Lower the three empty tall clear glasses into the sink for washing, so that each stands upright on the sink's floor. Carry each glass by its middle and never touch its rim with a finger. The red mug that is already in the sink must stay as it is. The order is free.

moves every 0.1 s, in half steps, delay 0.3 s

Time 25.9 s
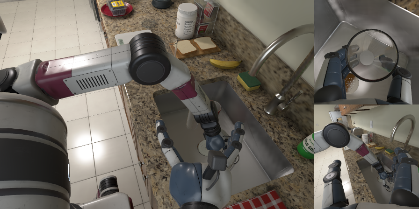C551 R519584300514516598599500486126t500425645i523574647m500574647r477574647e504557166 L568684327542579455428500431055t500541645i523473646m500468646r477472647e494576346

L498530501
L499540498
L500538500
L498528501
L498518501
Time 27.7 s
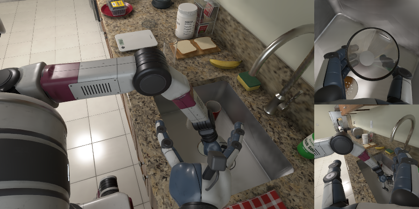C551 R519584300514516598599500486126t500425645i523574647m500574647r477574647e504557166 L568696327542579456427500431060t500544645i523470647m500466647r477470647e496587347

Lt500509500
Lt500502500r500492499
hold
Li500499500m500499500
hold
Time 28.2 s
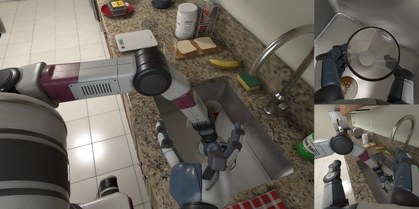C551 R519584300514516598599500486126t500425645i523574647m500574647r477574647e504557166 L568696327542579456427500431088t500556645i523450647m500450647r477449647e496587347

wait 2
L498482501500498500500t500504500i500496500m500496500r500495500
L495458504500496500500t500506500i500494500m500494500r500494500
L494432507501494502500t500505500
L493416508499492503500r500497500e485418487
L492404506499490503500e481410478
L491398509501490502500
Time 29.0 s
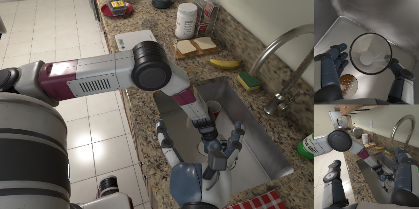C551 R519584300514516598599500486126t500425645i523574647m500574647r477574647e504557166 L567690327543579456429500430096t500557645i523444647m500444647r477444647e495582347

L489398510501490502500
L489398514499488503500
L485402525499486503500
L479406534500484504500e459426473
L475414549500482504500e458434476
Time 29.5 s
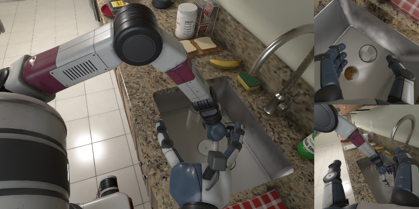C551 R519584300514516598599500486126t500425645i523574647m500574647r477574647e504557166 L565661331547580462437499422099t500559645i523442647m500442647r477442647e487554343

L470426563500480504500e457442489
L464440574500476504500e462452498
L461452582502474504500
L460462585502476504500
L460470589500476504500
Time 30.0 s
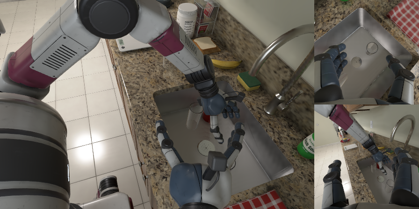C551 R519584300514516598599500486126t500425645i523574647m500574647r477574647e504557166 L557639345551581471453498412099t500559645i523442647m500442647r477442647e475537340

L459474592500476504500e476480511
L458474590502474504500
L458474588503474505500
L458474590501474506500
L459476592500474504500
